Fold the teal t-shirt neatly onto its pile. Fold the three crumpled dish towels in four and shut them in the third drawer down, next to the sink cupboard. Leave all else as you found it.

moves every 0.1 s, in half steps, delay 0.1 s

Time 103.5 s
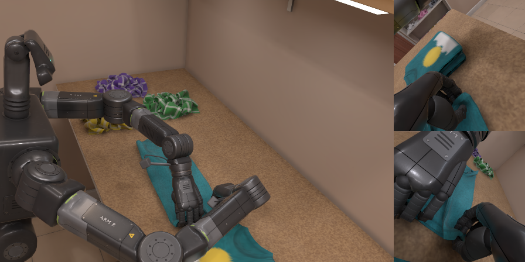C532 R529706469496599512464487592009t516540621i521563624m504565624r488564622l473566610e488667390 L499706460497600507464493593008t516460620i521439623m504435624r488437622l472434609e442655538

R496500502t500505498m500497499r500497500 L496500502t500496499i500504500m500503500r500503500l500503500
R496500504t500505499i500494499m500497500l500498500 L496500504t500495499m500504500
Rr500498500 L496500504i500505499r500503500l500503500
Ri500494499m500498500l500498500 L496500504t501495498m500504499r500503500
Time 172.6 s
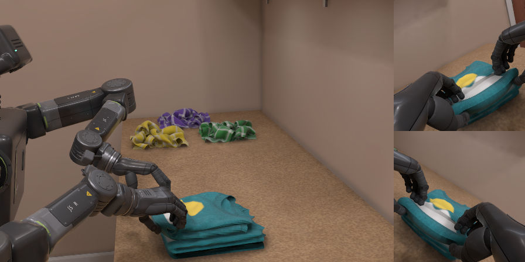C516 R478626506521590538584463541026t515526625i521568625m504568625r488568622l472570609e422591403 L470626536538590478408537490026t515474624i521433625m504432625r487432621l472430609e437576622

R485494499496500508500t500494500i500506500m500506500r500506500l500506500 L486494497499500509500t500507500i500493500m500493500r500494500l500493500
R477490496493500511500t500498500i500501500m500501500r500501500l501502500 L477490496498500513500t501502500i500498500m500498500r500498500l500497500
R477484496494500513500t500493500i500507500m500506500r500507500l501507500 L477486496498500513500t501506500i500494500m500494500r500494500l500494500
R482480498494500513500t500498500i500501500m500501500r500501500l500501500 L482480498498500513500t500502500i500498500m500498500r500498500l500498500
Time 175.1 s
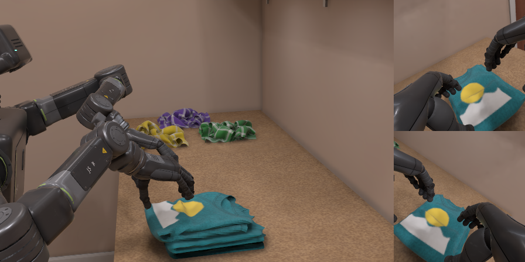C516 R479611507507595531589480541071t515504625i521590626m504590626r487590622l472592608e431585408 L471611536523595477403520488070t515495624i521410625m504410625r487410622l472409608e433566624

R499522503504502492500t500492500i500508500m500508500r500508500l500507497 L501522502501498491500t500507500i500493500m500493500r500493500l500495498
R499522503502502495500t500496500i500504500m500504500r500504500l500503499 L499524503500498494500t500503500i500498500m500498500r500498500l500498499
R498526501501500496500t500493499i500507499m500508499r500507500l500506497 L496526501501500496500t500507500i500493500m500493500r500493500l500495498
R498528501501500497500t500496500i500504500m500504500r500504500l500503498 L498528501t500503500i500497500m500497500r500497500l500498499e506512493
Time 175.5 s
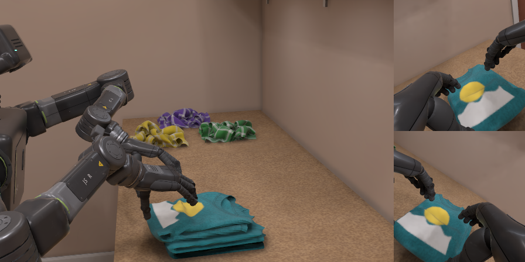C516 R480616508513593534589474539086t515496625i521598626m504597626r487598622l472598606e430587407 L472616536528593478404526487082t515502624i521405626m504405625r487404622l472404606e435569623

R498528501501500497500t500494499i500504500m500506500r500506500l500505497 L498528501501500497500t500507500i500494500m500493500r500493500l500495497
R498528501501500497500t501498500m500502500r500502500l500502499 L499530503t500503500i500498500m500497500r500497500l500497499
R498530501501500497500t501497499i500503499m500504500r500504500l500502499 L497530503499500496500t501506499i500494499m500493500r501494500l499495498
R499530503501500497500t500497499l500502499 L499530503l500498499
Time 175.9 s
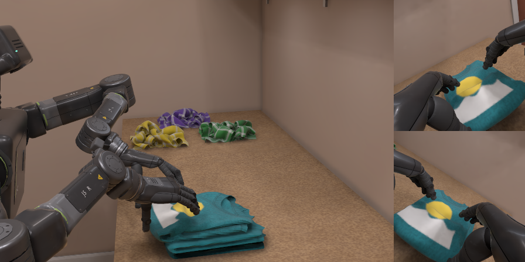C516 R480623508514593534588472539096t515490624i521603625m504603625r487604622l472603603e428590406 L472623536530593478405528487095t514509624i522398625m504398625r487398622l472399604e436573622

R504518505 L505518502r500497500l500498499
R510504505e509496507 L510504505
R515498505 L514498508
R515496505 L515498507e497496499
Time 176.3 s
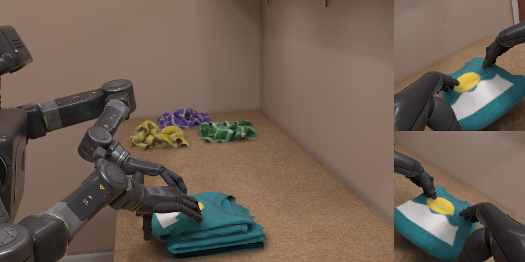C516 R481628508515592535588471538096t515488623i521605624m503606626r487607622l472605602e429591406 L474627536531592478405529487096t516512623i522396625m504394625r487393622l472396603e437577622

R515498505 L515498505e497492499
R515498505 L513496506e497496499
R513498506 L513498506
R514496508 L514498508
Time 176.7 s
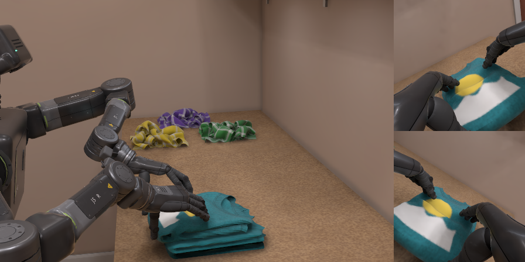C516 R485628509515592535588471539096t515488623i521605624m503606626r487607622l472605602e431591408 L477627537531592478405529487096t516512623i521396625m504394625r487393622l472396602e436576623

R514496508 L515498507
R512494504t500501500m501499500r500499500l500499501 L513494506t499499501i500499500m500501500r500501500l500501500
R498484501499500503500 L498482501501498502500
R487470498498500505500t500504502i500497501m500498500r500498500l500498501 L484470497500498506500t499495502i499503501m500503500r500502500l500501501
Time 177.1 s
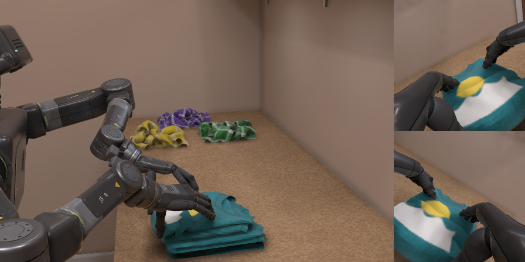C516 R488627510515592535588471539096t515488623i521605624m504606626r487606622l472604602e433591409 L481627538531592478405529487096t516513623i522396625m504394625r487394622l472396602e436576624

R487460498496500508500t500507502i500499501m499500500r500494500l500496502 L486462497499500509500t500497501m500501500r500506500l500504503
R494458502495500510500t500512502i500497501m500499500 L496458501497502510500t500491502i500506502m500503500r500507500l500505503
R503456503493500511500t500505501i500496501m500496500r500498499l500499501 L503456503498500511500t500496501i500503500m500504500r500502500l500501501e490470508
R508454504493500511500i500497500m500493500r500496500l500499501 L506454504498500511500t500496500m500505500r500504500l500503501e490466502
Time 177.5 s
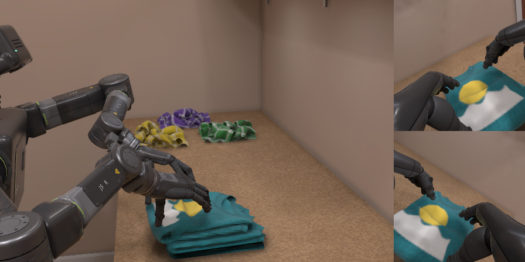C516 R487620510510594533589477539094t515495625i521602625m504605626r487601622l472600604e434588410 L479620538526594477404523487095t515507624i521399626m504396625r487400622l472401605e435572624

R508452505495500510500m500496500r500496500l500495502 L510452503498500511500t500498499i500499499m500505500r500504500l500503502
R513450506495500510500t500502500i500499499m500494500r500495500l500496502 L513450506498500511500t500497499i500500498m500505500l500504502
R518446508495500510500t500507499i500497498r500496500 L518448508500500511500t500496500i500503498m500505500r500504500l500504502
R521448510495500510500i500498498m500495500r500495500l500496502 L522448509500500511500t500495500i500505498m500505500r500504500l500501501
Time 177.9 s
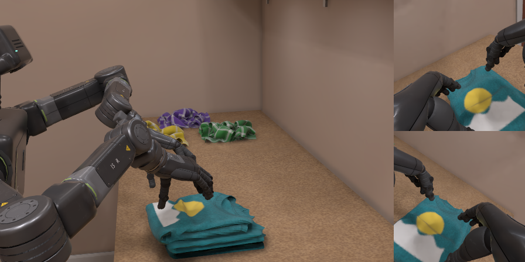C516 R489610510502596529591486540084t515497626i521594627m504598625r487596622l472597606e439584413 L481610538517596476402514486084t515502624i521404627m504403625r487404622l472404606e432566625

R513468506t500491499i500510498m500495500l501497501 L515466505i500501499m500505500r500504500l500502501
R503486503t500502501i500503500m500495500l501497501 Lt500497500i500501500m500501500
Rt500503500i500498499m500499500 Lt500492501i500505501m500502500
Rt500502500i500492500m500499500 Lt499500500i500501500m500501500
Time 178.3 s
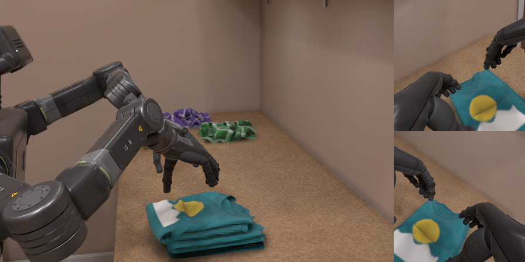C516 R492604511497596527591491540084t515497625i521600626m504591625r487591622l473591608e443581417 L484604539512596476401509487074t515497624i521408625m504408625r487409622l472407608e432563625

Rt500500499i500496498 Lt500502500
Rt500503500i500504500m500498500
R499500503t500513500i500500501m500497500
R498500505t500499500i500500499m500501500 L497500503
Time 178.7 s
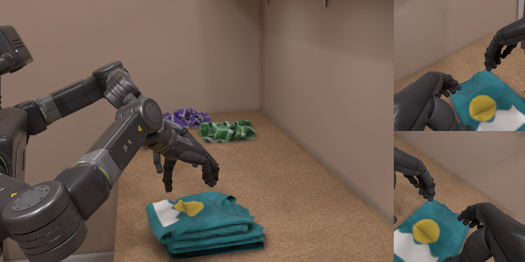C516 R492604511498596527591491540074t515502625i521593626m504590625r487591622l473590609e443581417 L484603539512596476401509486073t515497625i521409625m504409625r487409622l472407608e432563625

Rt500497499i500499499
Ri500499499
Ri500498500
hold
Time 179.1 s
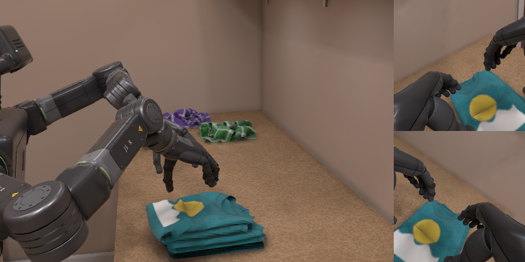C516 R492604512497596527591491540073t515504625i521593625m504591625r487591622l473590609e443581417 L484604540512596476401509486073t515497625i521409625m504409625r487409622l472407608e432563625

R510502505t500502500i500499500r500499500l499501500e504494505 L510502503i500501500r500501500l500501501
R534510511499500503500t500501500i500498500m500499500 L534510511499500503500t500494500i500504500m500502500
R549516516t500502500i500501500m500500499r500497500l499500500 L549518516t500497500i500503500m500503500r500503500l500502501
R551524518t500506500i500498500m500498499 L551524518499500503500t500496500i500503500m500502500e508518497
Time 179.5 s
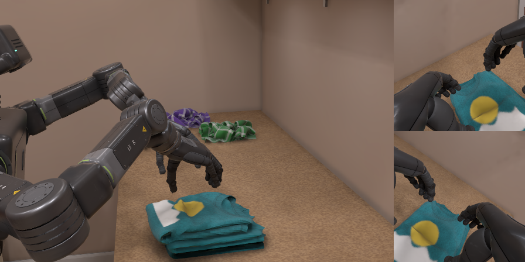C516 R494604512497596527591491540072t515504624i521591625m504591625r487591622l473591609e445580419 L486604540512596476401509487073t515497625i521410625m504409625r488409622l472408608e432564625

R546526515498500501500t500503500m500498500r500499500l500498500 L546526515t500501500m500501500r500501500l500503501e507514495
R538526512t500503500i500499500r500498500 L536526512501500502500t500498500i500503500m500501500r500502500e509520495
R529530511501500502500t500508500i500496500m500497500r500498500l500498500 L529528511t500492500i500505500m500503500r500502500l500502500e509522495
R522536509501500502500t499500500m500497500r500498500 L524534508498500501500t500501500i500501500m500501500r500502500
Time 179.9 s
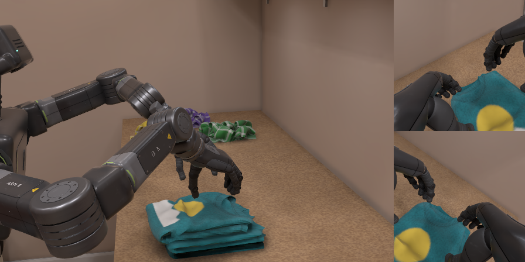C516 R506611515495597526591494540066t515508624i521589625m504589625r487588622l472589609e450582424 L498611543509597476401506487065t515493625i521414625m504412625r488412622l472411609e434568624

R517538506t500498500 L518538508498500501500t500495500i500503500m500503500
R513542506498502501500t500496500 L513544506t500503500i500498500m500501500
R508548505 L510548505501500502500
R506552504498500501500 L506554504
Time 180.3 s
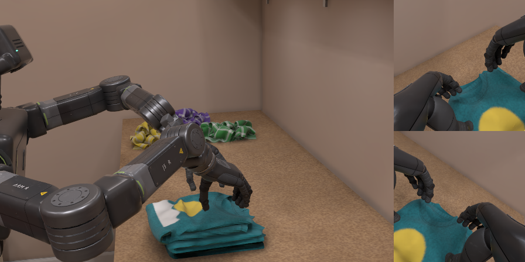C516 R510620517494597525592496540062t515509624i521585625m504586625r487587622l472588609e452585426 L503620545508596475401505487058t515489625i521417625m504414625r488414622l472412609e435574624

R505544502 L506544504
R508522504500500500500 L506522504498500501500e503510497
R508502504 L508504504
R508498504 L508498505
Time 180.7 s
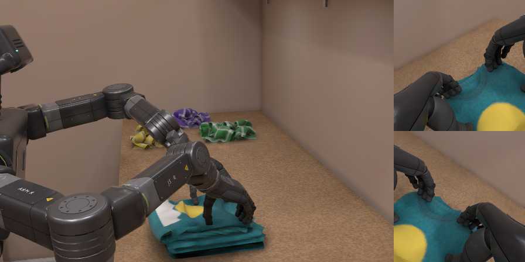C516 R512629517493597525592496540062t515508624i521585625m504586625r487586622l472588609e453589428 L505629545507597475401503487063t515492625i521415625m504414625r488414622l472412609e436579623

R510498505 L508500505t500499499
R510498505 L510498505t500500499i500501500r500501500l500501500
R510498505 L510498505t500495500i500504500m500502500r500507500l500506500
R510498505e505494507 L510498505t500493500i500505500m500503499r500508500l500507500
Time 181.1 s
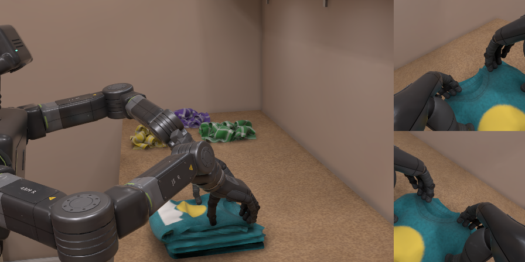C516 R515629518493597525592497540063t515508624i521585625m504586625r487586622l472588609e454589429 L507629546506597475401503487064t516493624i521415625m504414625r488414622l472412609e437579623

R508498505t499501500 L510498505t500494500
R508498505 L508498505m500502500r500504500l500503500
R508488504 L506488504t499498500i500502500m500502500r500503500l500503500
R503464503t500501501 L503466503r500503500l500503500
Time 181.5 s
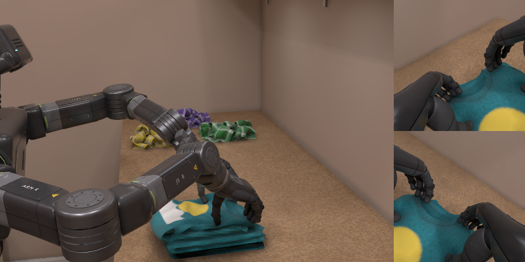C516 R517629519493597525592497540063t515508624i521585625m504586625r487586622l472588609e455589431 L510629547506597475401503487055t516489624i521419625m504417625r488422622l472420609e437580622

R499446503 L501446502m500502500
R494442500 L496442499t500504500i500494500m500496500r500490500l500490500
R491444499t500500499 L489446500e497470497
R491460499 L489460500
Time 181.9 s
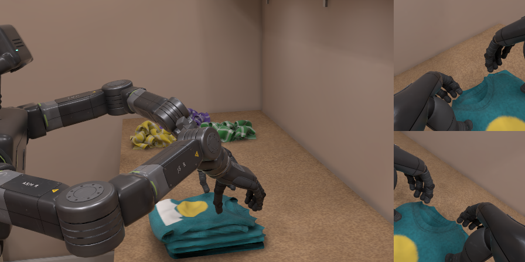C516 R518620519493597525592496540062t515509625i521585625m504586625r487586622l472588609e456585431 L510620547507597475401503487054t515488624i521419625m504418625r488422622l472419609e437576622

R494482500 L494482500
hold
hold
R491488510499496498500 L489490521502502499500
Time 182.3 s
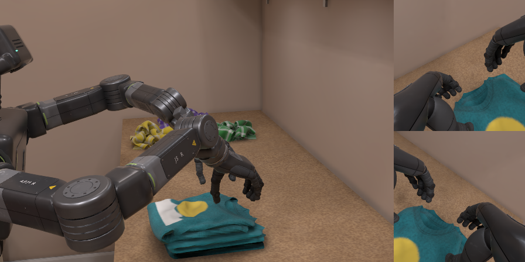C516 R517615519493597525592496540062t515508624i521585625m504586625r487586622l472588609e455584431 L509615547507597475401503487062t515491624i521415625m504415625r488414622l472412609e436572622

R483480519497492497500m500499500r500499500 L481480541l500501500
R482476526497490497500 L476474551503504501500
R482476526497490497500t500501500i500499500 L475476554504504501500t500499500i500501500r500501500
R482476526495488498500 L477476553504504501500t500499500
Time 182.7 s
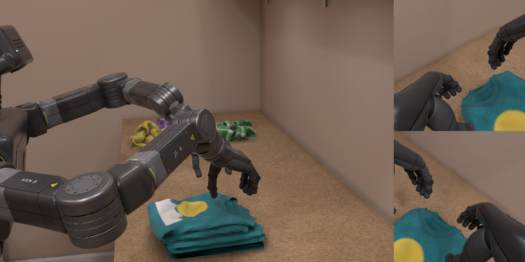C516 R515613521493597523590496544062t515508624i521585625m504585625r487586622l472588609e456582433 L507613552506597476401504488062t515492624i521415625m504415625r488414622l472413609e432571628

R480474527495488498500r500499500l500499500 L476474558505506502500t500499500e468484540
R479470529497488497500 L474472563505506502500m500501500
R476468532497486497500t500502500r500499500 L469470567506506500500t500499500m500500501r500501500l500501500
R476468532495484498500t500501500i500499500m500499500 L469468571506506500500i500501500m500501500
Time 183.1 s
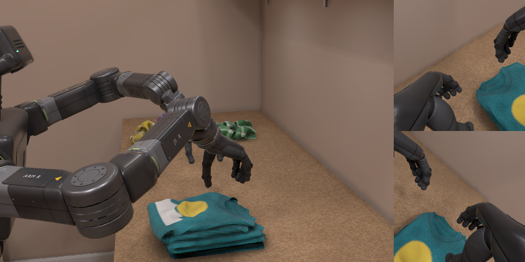C516 R511607527493598519585495552061t515509624i521585625m504585625r487585622l472587609e458580436 L501607566504598480400503492061t515491624i521416625m504415625r488415622l472413609e425569637

R474466535494484496500i501500500m500500501r500499500l500499500 L466466576507506502500m500502500l500501500
R473464536494484496500i500499500m500499500e511476530 L465464579507506502500
R473464536495484498500t500501500r500499500e509472531 L466462581507506502500t500499500i500501500r500501500l500501500
R473462537494484496500i500498500m500498500 L464462583507506502500
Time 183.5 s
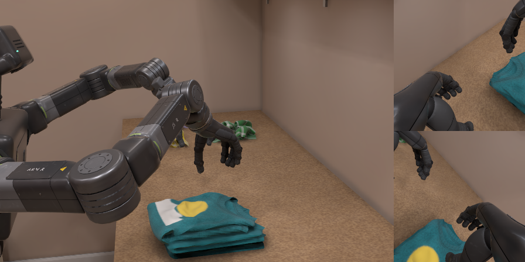C516 R506600534494599515578496562059t515510624i521584625m504584626r488584622l472586609e461576442 L494600583504599484400503497059t515490624i521416625m504417625r488416622l473414609e415568647

R471462538494482496500i500499500m500500501r500499500l500499500 L463464584507508502500t500499500r500501500
R471462538494482496500i500499500m500499500 L464464581507508502500t500499500i500501500m500501500
R473462536494484496500t500502501r500499500 L466462581507506502500m500500501r500501500l500501500
R474464533495484498500t500501501i500499500m500498500 L467464578507506502500t500495500i500503500m500501500e449500525
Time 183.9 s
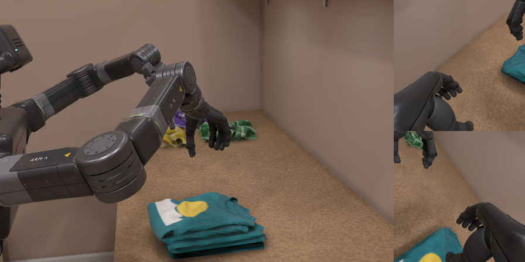C516 R500593543495599509569496572057t515511624i521583625m504583626r488583622l472585609e463570449 L487593601502599489400502503057t515489624i521417625m504417625r488417622l473415609e403568655

R474466533497484497500m500499500r500499500l500499500 L465466574506506500500t500499500i501500500m499500500r500501500e454494519
R477466530496484495500t500505500i500498500 L469466571506506500500t500495500i500502500m500502500
R478468527497486497500t500501500i500499500m500499500r500499500 L471468566505506502500t499500500i500501500r500501500
R480470527497488497500t500503500i500498500m500498500 L473470561505506502500
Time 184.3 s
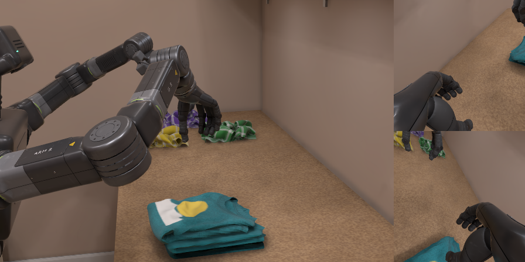C516 R495585550497600505560498580054t515513625i521582625m504582625r488582622l472584609e464566457 L480586618501600494400502507053t516487624i521419625m504418625r488417622l473416609e392568660

R479474525497488497500t500499500i500499500m500499500r500499500e500478530 L474472556506504500500r500501500l500501500
R480476522497488497500e500478530 L476474551506504500500t500501500
R482476520497490497500l500499500e498482530 L477474549504504501500
R482478520497490499500e499486526 L479476546504504501500
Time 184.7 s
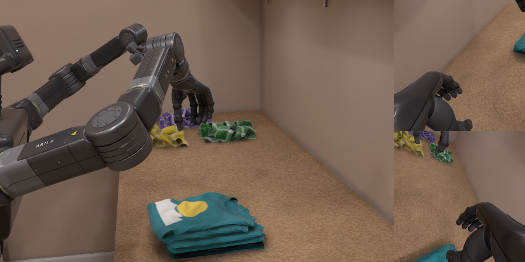C516 R491580556499600502552499585051t515514625i521580625m504580625r488581622l472583609e464562463 L475580632501600497401501511052t515487624i521420625m504419625r488418622l473417609e386568662

R485480516497490499500 L481480541504504501500
R491486510 L487486524
hold
hold
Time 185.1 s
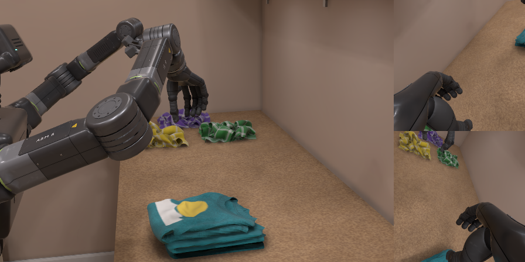C516 R488576560500600500547500588052t515513625i521580625m504580625r488581622l472583609e464559467 L471576641500600499401500514052t515487624i521420625m504419625r488418622l473417609e383568663

hold
hold
hold
R497496497 L497496497
R498496494 L498496494
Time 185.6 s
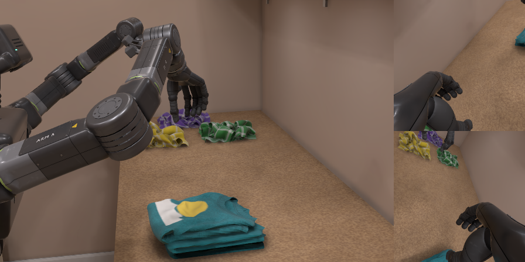C516 R488576560500600500547500588052t515513625i521580625m504580625r488581622l472583609e464559467 L471576640500600500401500514052t515487624i521420625m504419625r488418622l473417609e383568663

hold
L498496494
hold
hold
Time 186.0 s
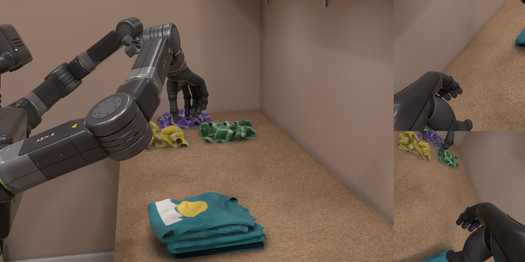C516 R488576559500600500547500588052t515513625i521580625m504580625r488581622l472583609e464559467 L471576640500600500401500514052t515487624i521420625m504419625r488418622l473417609e383568663

B500501500
B501506500
B502513500
L499500503 B503521500
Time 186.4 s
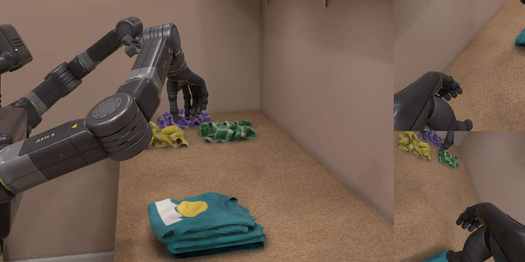C516 R488576560500600500547500588052t515513625i521580625m504580625r488581622l472583609e464559468 L471576641500600500401500514052t515487624i521420625m504419625r488418622l473417609e383568664

B504529500
B505536500
B505542500
B506547500
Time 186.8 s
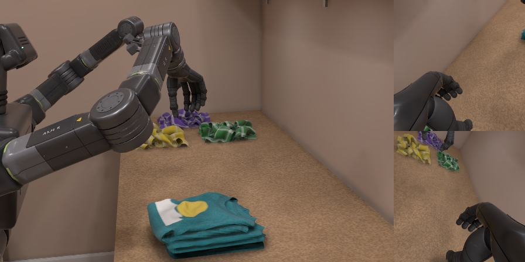C516 R487576574500600500547500588052t515513625i521580625m504580625r488581622l472583609e463559480 L470576655500600500401500514052t515487624i521420625m504419625r488418622l473417609e383568676

B507552500
B508556500
B508560499
B509562499
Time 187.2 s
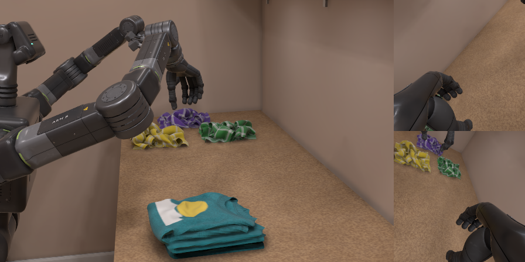C516 R485576594500600500547500588052t515513625i521580625m504580625r488581622l472583609e461559502 L468576675500600500401500514052t515487624i521420625m504419625r488418622l473417609e381568698

B509563500
B509564500
B508562500
B508561500
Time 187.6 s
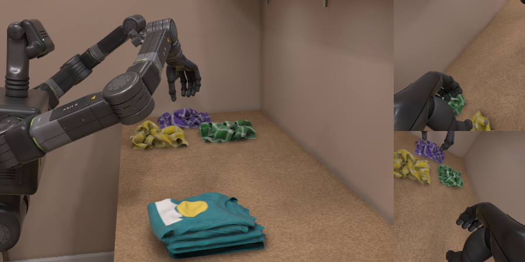C516 R483576626500600500547500588052t515513625i521580625m504580625r488581622l472583609e459559530 L466576706500600500401500514052t515487624i521420625m504419625r488418622l473417609e379568726

B507558500
B507554500
B507550500
B506545500
